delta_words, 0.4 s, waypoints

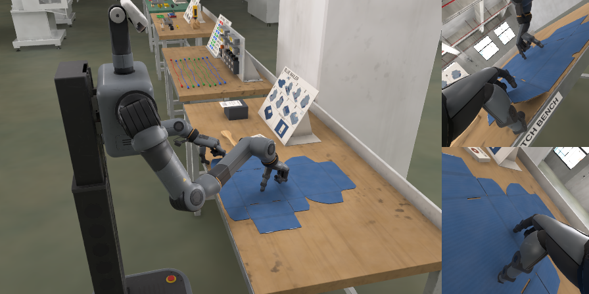R 200 884 1357, -8 100 -5, 77 9 63, 66, tips 18 -12 122, 28 97 126, 6 44 75, -13 40 67. L -31 877 1537, 33 94 -7, -92 34 18, 37, tips 17 -10 114, 27 -83 116, 6 -44 75, -13 -41 66. Base. Camera 907, 0 46 89, 100 1 0

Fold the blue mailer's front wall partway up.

R left 2 down 5 near 2 tipnear 2 tipleft 2 close 3t499500500i499494501m500500500r500500500 L down 9 near 4 ccw 6 tipright 1 close 1t500500500i501500500m500500500r500500501 B500500499
